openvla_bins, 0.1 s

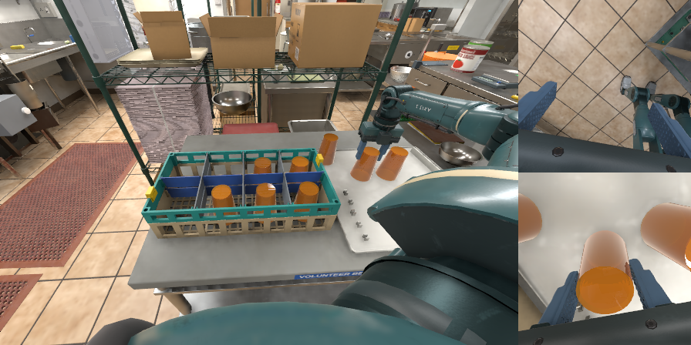R 384 -57 694, 0 74 67, 99 7 -8, 58. L -551 215 151, 0 74 67, 84 -37 41, 110. Base. Head -33 42. Camera 517, 0 -74 -67

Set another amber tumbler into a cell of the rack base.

128 119 119 128 128 128 121 128 128 128 128 128 128 255 128 128 128 128 128
